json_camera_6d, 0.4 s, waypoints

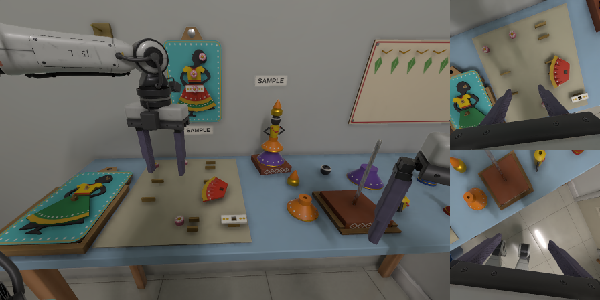R 294 149 242, 0 90 44, 81 26 -53, 128. L -153 49 463, -1 90 44, 99 7 -11, 72. Base. Head 36 26. Camera 334, 0 -90 -44
{"right": {"position": [0.294, 0.149, 0.242], "rotation": [0.588, -0.355, 0.727, 0.809, 0.257, -0.529], "gripper": 0.128}, "left": {"position": [-0.153, 0.049, 0.463], "rotation": [0.131, -0.437, 0.890, 0.991, 0.070, -0.112], "gripper": 0.072}, "base": [0.000, 0.000, 0.000], "head": [0.627, 0.453]}

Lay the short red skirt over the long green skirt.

{"right": {"position": [0.294, 0.149, 0.242], "rotation": [0.588, -0.354, 0.728, 0.809, 0.258, -0.528], "gripper": 0.128}, "left": {"position": [-0.043, 0.056, 0.473], "rotation": [0.217, -0.433, 0.875, 0.976, 0.096, -0.194], "gripper": 0.079}, "base": [0.000, 0.000, 0.000], "head": [0.627, 0.454]}
